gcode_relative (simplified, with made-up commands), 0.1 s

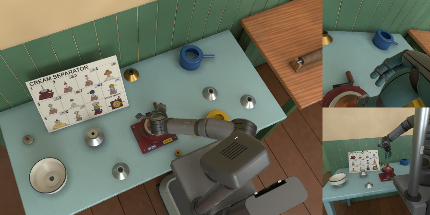R 368 180 950, 22 17 -96, 58 -81 -1, 33, tips 13 16 105, 17 64 107, 3 58 104. Base. Camera -134 460 2266, 36 -22 -91, -42 -91 5

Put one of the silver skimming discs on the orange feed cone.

G91 G1 X0.0 Y0.0 Z0.0 A0.0 B0.0 C0.0 S53.0
M100 (thumb) -0.1 -8.3 -1.7
M100 (index) -2.2 7.4 -2.1
M100 (middle) 0.0 -2.6 -12.7
